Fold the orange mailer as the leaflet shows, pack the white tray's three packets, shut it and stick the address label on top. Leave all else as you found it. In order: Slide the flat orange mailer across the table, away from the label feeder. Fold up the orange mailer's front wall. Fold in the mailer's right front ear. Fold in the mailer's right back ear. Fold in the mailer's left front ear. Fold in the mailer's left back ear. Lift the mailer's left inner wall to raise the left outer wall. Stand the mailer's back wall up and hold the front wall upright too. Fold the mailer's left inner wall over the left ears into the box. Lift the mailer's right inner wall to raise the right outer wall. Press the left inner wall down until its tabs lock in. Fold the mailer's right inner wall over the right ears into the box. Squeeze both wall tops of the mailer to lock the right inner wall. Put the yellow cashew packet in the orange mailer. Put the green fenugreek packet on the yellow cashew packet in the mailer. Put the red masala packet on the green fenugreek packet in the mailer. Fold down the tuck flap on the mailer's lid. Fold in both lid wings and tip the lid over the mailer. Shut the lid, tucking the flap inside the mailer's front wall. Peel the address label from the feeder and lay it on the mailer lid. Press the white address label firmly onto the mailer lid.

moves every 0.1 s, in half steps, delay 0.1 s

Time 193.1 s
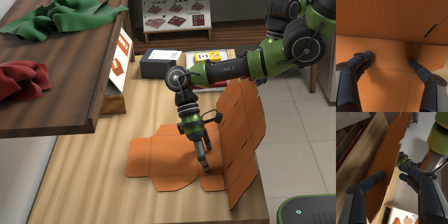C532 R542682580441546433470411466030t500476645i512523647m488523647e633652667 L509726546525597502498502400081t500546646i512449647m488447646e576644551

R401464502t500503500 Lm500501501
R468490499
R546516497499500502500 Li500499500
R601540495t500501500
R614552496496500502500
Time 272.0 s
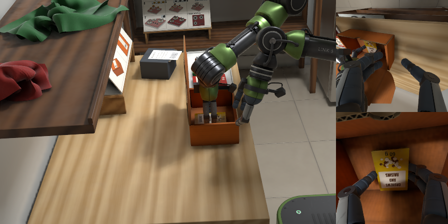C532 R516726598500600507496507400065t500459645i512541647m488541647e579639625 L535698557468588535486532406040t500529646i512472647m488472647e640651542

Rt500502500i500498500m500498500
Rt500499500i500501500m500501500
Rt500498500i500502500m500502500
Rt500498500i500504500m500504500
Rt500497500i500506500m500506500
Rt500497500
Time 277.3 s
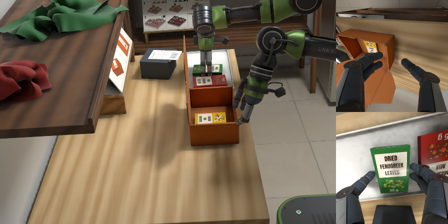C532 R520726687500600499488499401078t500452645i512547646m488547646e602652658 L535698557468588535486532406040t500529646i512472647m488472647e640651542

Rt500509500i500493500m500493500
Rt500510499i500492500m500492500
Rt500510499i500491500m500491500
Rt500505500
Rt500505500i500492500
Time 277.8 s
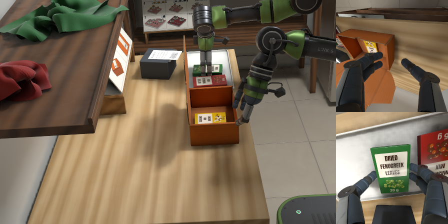C532 R520726687500600499488499401066t500460645i512543646m488543646e602652658 L535698557468588535486532406040t500529646i512472647m488472647e640651542

Rt500507500i500490500m500491500
hold
Rt500508499
Rt500509499
hold
R503490502
R503466502
R502444501
R503430499
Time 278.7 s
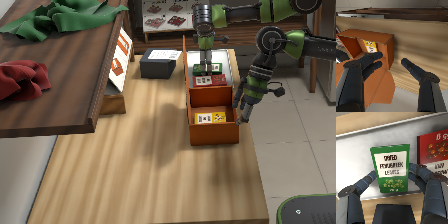C532 R520723687500600500488500401065t500460645i512542647m488542647e603652658 L535698557468588535486532406040t500529646i512472647m488472647e640651542

R501442498
R501464498
hold
hold
hold
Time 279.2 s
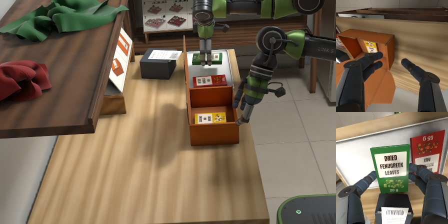C532 R520714687500600500488500401065t500460645i512542647m488542647e604653658 L535698557468588535486532406040t500529646i512472647m488472647e640651542

hold
R516466465500496500500
R527436428500492500500
R530430392500490500500
R525446373500492500500
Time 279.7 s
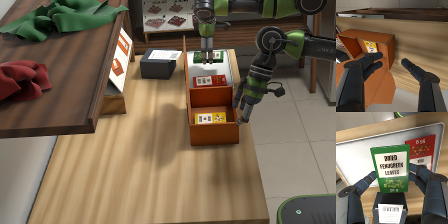C532 R523708679500600500491500400065t500460645i512542647m488542647e608653656 L535698558468588535486532406040t500529646i512472647m488472647e640651542

R516464363500494500500
R511472357500494500500
R504480356497492505500
R500486356497488510500
R493492356495486513500
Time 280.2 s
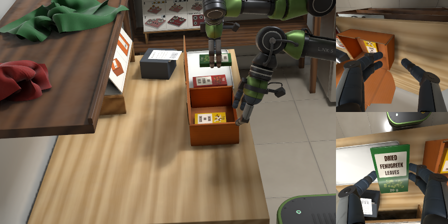C532 R526700649498600501497501400065t500460645i512542647m488542647e609653652 L535698557468588535486532406040t500529646i512472647m488472647e640651542

R488498356492486514500
R482502354490488513500
R480506358490490513500
R478512366490494508500
R479522378493498500500
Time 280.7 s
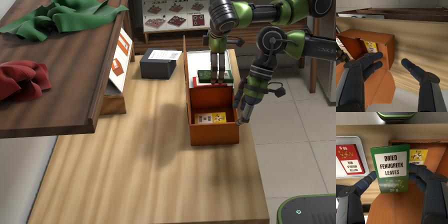C532 R522700617488599495507496400065t500460645i512542647m488542647e603652645 L535698557468588535486532406040t500529646i512472647m488472647e640651542

R480544404498506492500
R481562430504512486500
R483568458509516482500
R487562476509514482500
R493552489507510488500
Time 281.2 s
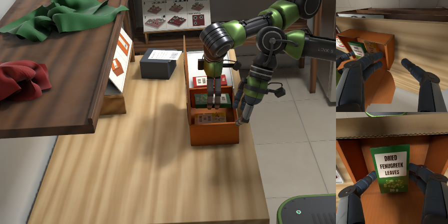C532 R518712599496600498499498400065t500460645i512542647m488542647e588645632 L535698557468588535486532406040t500529646i512472647m488472647e640651542

R497544498
R497540501
R498536503
R498524503
hold
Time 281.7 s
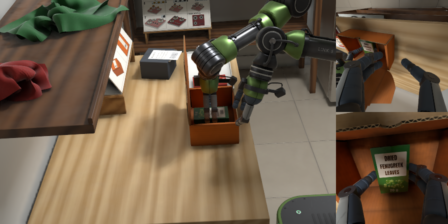C532 R517722598500600501496501400065t500460645i512542647m488542647e583642629 L535698557468588535486532406040t500529646i512472647m488472647e640651541

hold
R502500501
hold
Rt500506500i500493500m500494500
Rt500502500i500498500m500498500
Rt500499500i500501500m500501500
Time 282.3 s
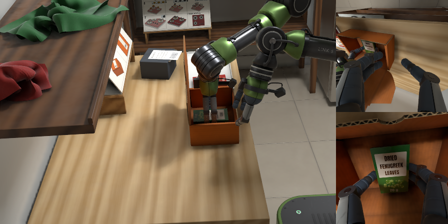C532 R516723598500600500496500400066t500459645i512542647m488542647e583642629 L535698557468588535486532406040t500529646i512472647m488472647e640651542

Rt500498500i500503500m500503500
R502500501t500497500i500504500m500504500
Rt500496500i500504500m500504500
Rt500496500
Ri500501500m500501500
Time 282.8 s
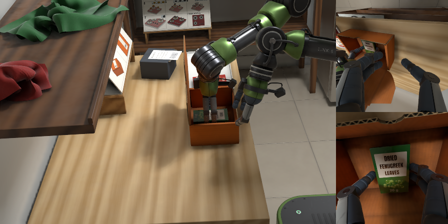C532 R516723598500600500496500400075t500454645i512546647m488546647e583642629 L535698557468588535486532406040t500529646i512472647m488472647e640651542

Rt500495500i500503500m500503500
hold
hold
hold
R503494502
R505470503
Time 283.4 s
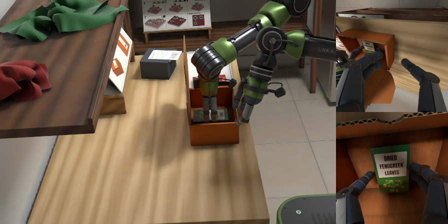C532 R516723598500600500496500400082t500450645i512549647m488549647e583642629 L535698557468588535486532406040t500529646i512472647m488472647e640651542

R508440510497498501500
R510414522492492509500
R514406543485488517500t500498500i500502500m500502500
R514416574488488516500
R514434601494492510500
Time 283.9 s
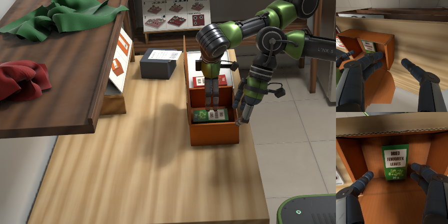C532 R518706604493600494502494400084t500449645i512550647m488550647e594649638 L535698557468588535486532406040t500529646i512472647m488472647e640651542

R512458624502498501500
R511476637508502495500
R511490642509506489500
R511496642507508488500
R509508641504506489500
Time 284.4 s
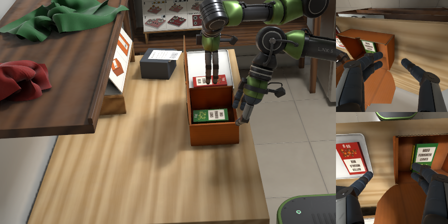C532 R520701634496600496501496400085t500448645i512550647m488550647e602652649 L535698557468588535486532406040t500529646i512472647m488472647e640651542

R509520638501502491500
R507536637496498495500
R505544629494494499500
R503536588
R502518543499496502500
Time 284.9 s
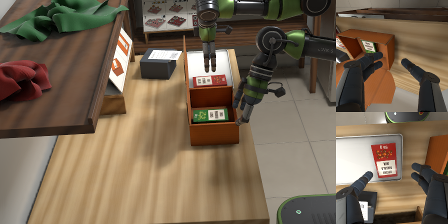C532 R521708662501600493502493400085t500448645i512550647m488550647e607653655 L535698557468588535486532406040t500529646i512472647m488472647e640651542

hold
hold
hold
R501500498500500500500
hold
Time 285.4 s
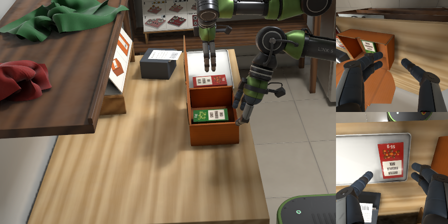C532 R521708664500600493503493400085t500448645i512550647m488550647e607653655 L535698557468588535486532406040t500529646i512472647m488472647e640651542

R501512498
R500534496500502500500
R501552494
R501556494
R501550494
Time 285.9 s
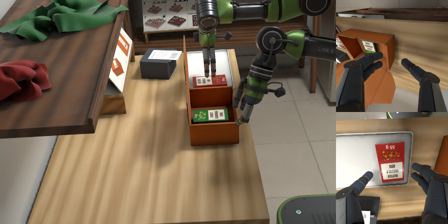C532 R520716663501600493502493400085t500448645i512550647m488550647e606653655 L535698557468588535486532406040t500529646i512472647m488472647e640651542

R502542497
R503538499
R502536501
R502528501
R500516500
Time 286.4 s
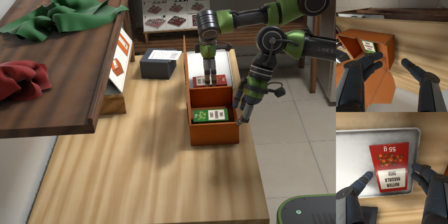C532 R520725662501600493502493400085t500448645i512550647m488550647e605653654 L535698557468588535486532406040t500529646i512472647m488472647e640651542

hold
hold
Rt500502500i500499500m500499500
Rt500505500i500497500m500497500
Rt500509500i500494500m500494500
Rt500511500i500492500m500492500
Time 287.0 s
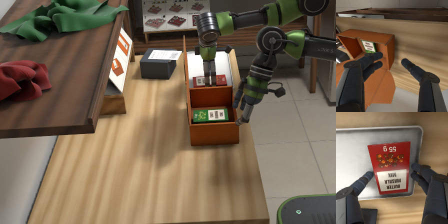C532 R520726662500600494502494400080t500451645i512548647m488548647e605653654 L535698557468588535486532406040t500529646i512472647m488472647e640651542

Rt500511500i500492500m500492500
Rt500498500i500501500m500501500
Rt500503500i500498500m500498500
Rt500506500i500496500m500496500
Rt500510500i500492500m500492500
hold
Rt500510499
Rt500510499i500493499
Rm500493499
R503500499
R503488499
R503464499
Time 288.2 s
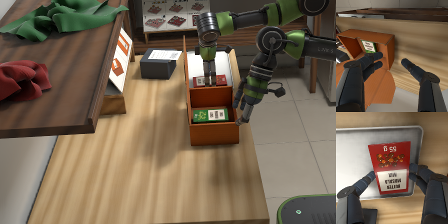C532 R520726662500600494502494400070t500457645i512544646m488544646e605653654 L535698557468588535486532406040t500529646i512472647m488472647e640651542

R500442500
R502430501
R502442501
R503464499
hold
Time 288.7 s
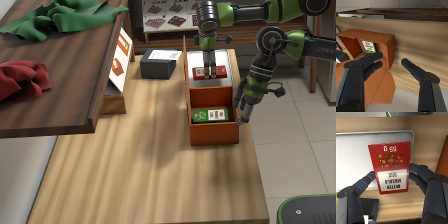C532 R520714662500600493502493400070t500457645i512544646m488544646e607653655 L535698557468588535486532406040t500529646i512472647m488472647e640651542

hold
hold
R517462475500504500500
R532426447500508500500
R536418412499508502500
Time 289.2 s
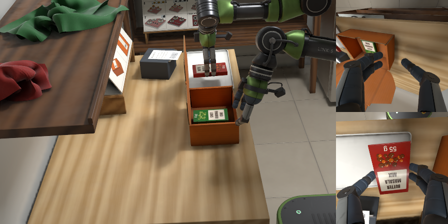C532 R522710660500600493501493400070t500457645i512544646m488544646e609653654 L535698557469588535486532406040t500529646i512472647m488472647e640651542

R527436388500506504500
R510464371498498508500
R493484363496492511500
R484498360495490513500
R480502358493492512500
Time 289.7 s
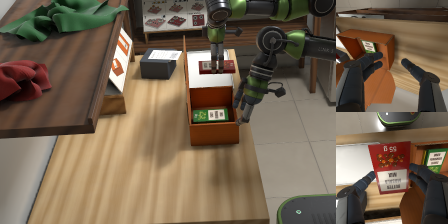C532 R525700634495600492501492400070t500457645i512544646m488544646e607653650 L535698557468588535486532406040t500529646i512472647m488472647e640651542

R480504358491492511500
R480508362491494507500
R478524380496500500500
R477542405501506491500
R480552437504510486500
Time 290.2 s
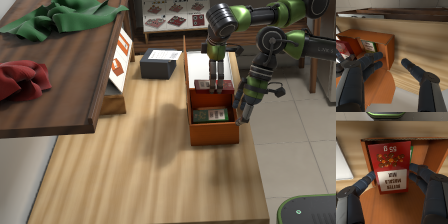C532 R520703604490599489505489401070t500457645i512544646m488544646e596650640 L535698557468588535486532406040t500529646i512472647m488472647e640651542

R484552465506512482500
R490548485505510487500
R493542496504506493500
R496540502502504497500
R496536502
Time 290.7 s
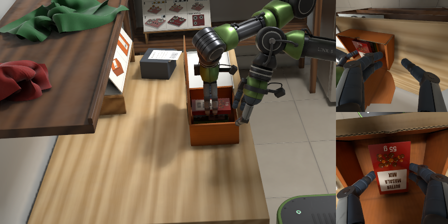C532 R517714598499600493497493400070t500457645i512544646m488544646e587645632 L535698557468588535486532406040t500529646i512472647m488472647e640651541

R499524502
hold
hold
hold
Rt500507500i500494500m500494500
Rt500502500i500498500m500498500
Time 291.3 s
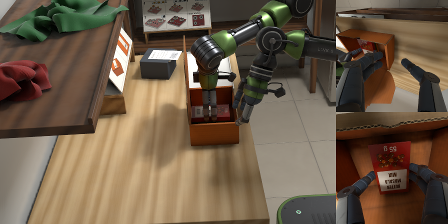C532 R516718598500600493496493400071t500456645i512544647m488544646e585644632 L535698557468588535486532406040t500529646i512472647m488472647e640651542

Rt500499500i500501500m500501500
Rt500498500i500502500m500502500
Rt500497500i500504500m500504500
Rt500496500i500504500m500504500
Rt500495500
Rt500497500
Rt500496500i500503500m500503500
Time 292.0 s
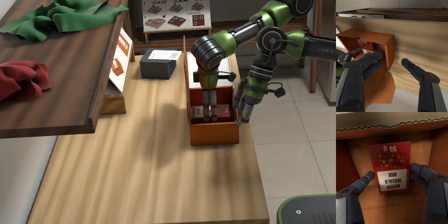C532 R516718598500600493496493400081t500451645i512549647m488548646e586644632 L535698557468588535486532406040t500529646i512472647m488472647e640651542

Rm500503500
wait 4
R502494501 L502494501
R502482501e500482500 L502480501e497482501
R502464501e500464500 L502462501e497464501
R502450501e500450500 L502450501e497452501
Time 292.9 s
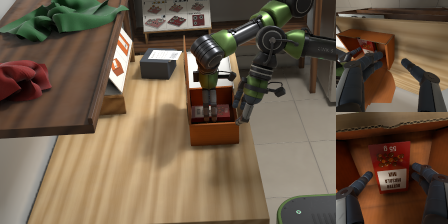C532 R516717598500600493496493400086t500448645i512551647m488551647e586642632 L535696557468588535486532406040t500529646i512472647m488472647e640648542

R502448501e500448500 L503450502e498450499
R502458501e498456499 L503460502e500456500
R502476501e498472499 L502476501e500472500
hold
hold
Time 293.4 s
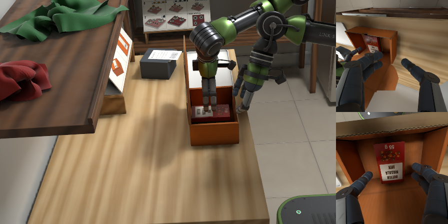C532 R516708598500600493496493400086t500448645i512551647m488551647e585634632 L535687557468588535486532406040t500529646i512472647m488472647e640640542

hold
hold
hold
R508472519477520500500t500503500i500498500m500498500 L494530522
R514444534454540498500t500511500i500492500m500492500 L483560541
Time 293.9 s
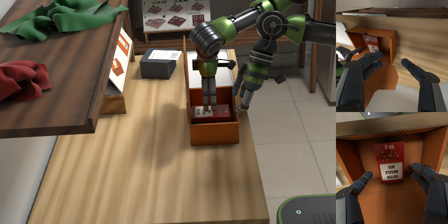C532 R516707598500600490493490401086t500448645i512551647m488551647e586635633 L535689558468588535486532406040t500529646i512472647m488472647e640641541

R520428552434554501500t500506500i500495500m500495500 L475580553
R521428559430556505500t500505500i500492500m500492500 L476582551500502500500
R520434568430560505500t500505500 L480578537
R518438571431566498500t500509500i500491500m500491500 L484572523
R517442573432568492500t500503500i500498500m500498500 L488566512
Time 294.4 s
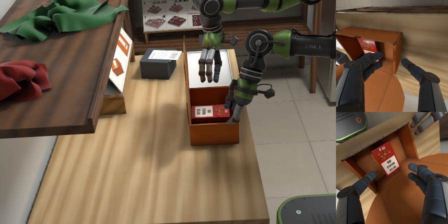C532 R520692610484582445454445431065t500459645i512541647m488541646e604642651 L529707567469588535486532406040t500529646i512472647m488472647e632642541

R514444574433570488500t500510499i500492499m500492499 L491560504t500495500i500505500m500504500
R511446572433570483500t500505500i500495500m500495500 L495542501t500496499i500503499m500503499
R502448567432568481500i500495500m500495500 L498520499t500489497i500508498m500508498
R488450556430562477500t500502501i500495501m500495501 Lt500495500i500505500m500505500
R472452544428558473500t500506500i500496500m500496500 Lt500493501i500508501m500507501
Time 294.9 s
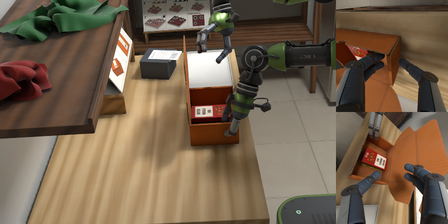C532 R520679625457551426425434498051t500466645i512534646m488534646e616643656 L528715568469588535486532406026t500521644i512478646m488478645e629643542

R452454530424548467500t500515496i500489498m500489498 Lt500500501i500500501m500500501
R435456519424538464500t500503499i500497499m500497499 Lt500491497i500507498m500507498
R422456514424528464500t500496500i500501500m500501500 Lt500495500i500505500m500505500
R422460509426520468500t500492502i500504501m500504501 Lt500497500i500504500m500504500
R445470507450512479500 Lt500499502i500503501m500502501
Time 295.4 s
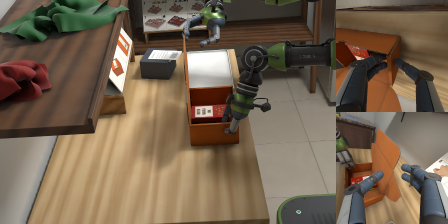C532 R505669630444520420418472550043t500470645i512530646m488530646e604642660 L528715568469588535486532406013t500515645i512485646m488484646e629643542

Lt500497501i500504501m500504501
R496492500492502498500 Li500504500
Lt500500499i500505500m500505500
R504498498500500500500 Lt500501500i500501500m500506500
Lm500503500
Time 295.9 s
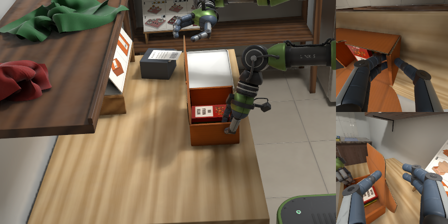C532 R502666630443514419418482554045t500468645i512531646m488531646e601641661 L528715568469588535486532406009t500514645i512488647m488488647e629643542

Lt500488496i500508497m500507497
Lt500479490i500516493m500514493
Lt500473485i500521489m500519489
Li500520490m500519490
Lt500476487i500520490m500520490
Lt500477488
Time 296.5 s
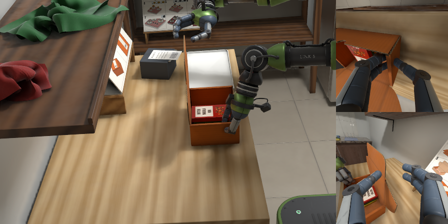C532 R502667630443514419418481554045t500468645i512531646m488531646e601641661 L528715568469588535486532406004t500511644i512490647m488490646e629643542

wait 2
R501498487500498500500t500502500i500499500m500499500
R500498472498496499500t500507498i500495499m500495499
R500498461t500502500i500498500m500498500
R501500459498496499500t500507498i500494499m500494499
R503500460t500503501i500496501m500496501
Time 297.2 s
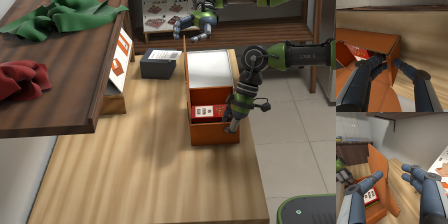C532 R501667625445514418417482553039t500472645i512528646m488528646e600641660 L528715568469588535486532406004t500511644i512490647m488490646e629643542

R502498462i500492501m500493501
R500498461t500502502i500497501m500497501
R502498462502498501500t500507501i500493500m500492500
R506498474506494510500t500505500i500494500m500495500
R510500487511488521500t500506500m500495500
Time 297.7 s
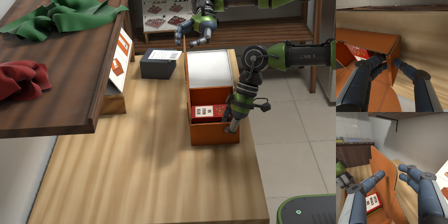C532 R501667617446514417416482552025t500479646i512520647m488520647e601641658 L528715568469588535486532406004t500511644i512490647m488490646e629643542

R513500498516482528500t500506500i500495500m500495500
R512500500517480531500i500494500m500495500
R511500502516480533500t500506500i500494500m500495500
R512500500514480532500t500506500i500494500m500495500
R512502500514480532500t500506500i500494500m500495500
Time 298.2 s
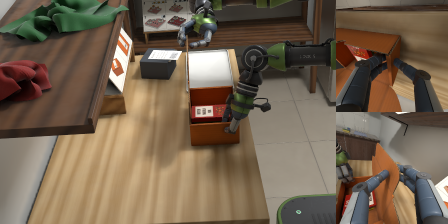C532 R504667616454512412417458537009t500487646i512513647m488513647e599641659 L528715568469588535486532406004t500511644i512490647m488490646e629643542

R513502501514480534500t500501500i500499500m500494500
R516506500516478547500i500498499m500494500
R522510499517476561500i500498498m500494500
R524516498518474571500t500509496i500490496m500496497
R524518498518476576500t500515494i500484494m500493496
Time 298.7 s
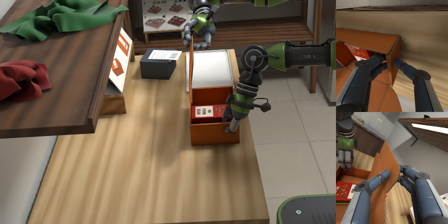C532 R507668616466508406433428518006t500488646i512516648m488506647e600641658 L528715568469588535486532406004t500511644i512490647m488490646e629643542

R522520499517478577500t500519491i500478491m500491494
R519522500514480578500t500517492i500476490
R515526502513484580500t500515493i500475490
R511530502510488581500
R506534501510496581500
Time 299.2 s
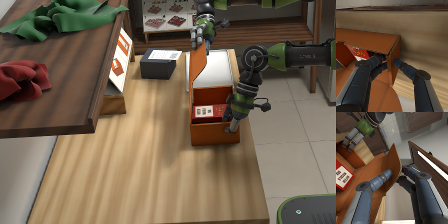C532 R511672615479501402485401502000t500493645i512516648m488503644e606642658 L528715568469588535486532406004t500511644i512490647m488490646e629643542

R501536503510504581500 Lt500478489i500521490m500521490
R496536502510512581500i500480491m500491496
R492538502511518579500
R488538500514524578500
R486536501515528576500i500484493m500489495
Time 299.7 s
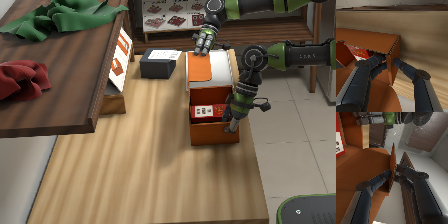C532 R511680615476494403545411494000t500493645i512511647m488505645e615643656 L528715568469588535486532406004t500511644i512490647m488490646e629643542

R483534501515532572500
R483532501516534568500i500486494m500487494
R487526502512526547500
hold
R503506502497502489500
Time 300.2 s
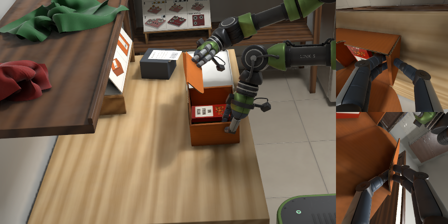C532 R507685616461488409578443474000t500493645i512509646m488506645e619643655 L528715568469588535486532406004t500511644i512490647m488490647e629643542

R509494501489492461500i500487495m500485493
R513486501483486439500
R513480501480484425500
R512476503479484415500i500489496m500484492
R512474503479484411500
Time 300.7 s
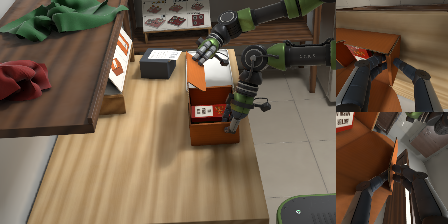C532 R509683615465493407555417486000t500493645i512508646m488507646e619643656 L528715568469588535486532406004t500511644i512490647m488490647e629643542

R510472503482484410500
R508470502483486408500
R505472503486488417500t500508496i500494497m500490495
R503478502491488437500t500501499i500499499m500498499
R501484503494488455500t500499500i500501500m500501500
